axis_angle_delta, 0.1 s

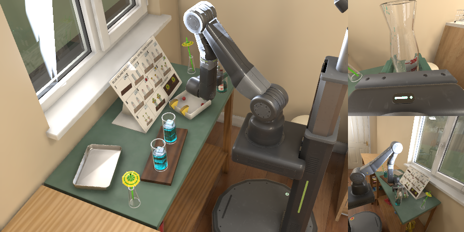R 348 -299 141, -29 -95 -15, -96 28 3, 57. Base. Camera -104 1158 1220, 34 -66 -67, -91 -41 -6

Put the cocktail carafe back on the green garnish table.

position: 0.8 -2.2 -0.8; rotation: 0.20 -0.59 -0.78 3.4; gripper: 4.6
base: 0.0 0.0 0.0
